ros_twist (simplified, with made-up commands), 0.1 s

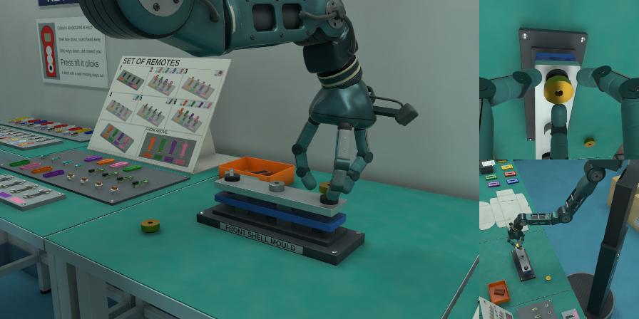R 456 248 101, -12 -5 -99, -92 -36 13, 43, tips 0 -30 152, 26 15 152, -26 15 152. Base. Camera 250 -390 313, 10 96 -25, 99 -11 0

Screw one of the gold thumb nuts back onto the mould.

twist: {linear: {x: -0.005, y: -0.002, z: 0.000}, angular: {x: 0.00, y: 0.00, z: 0.00}}
gripper: {position: 0.042}
thumb: {thumb_x: 0.000, thumb_y: 0.000, thumb_z: 0.000}
index: {index_x: 0.000, index_y: 0.000, index_z: 0.000}
middle: {middle_x: 0.000, middle_y: 0.000, middle_z: 0.000}
cmd_vel: {linear: {x: 0.000, y: 0.000}, angular: {z: 0.00}}
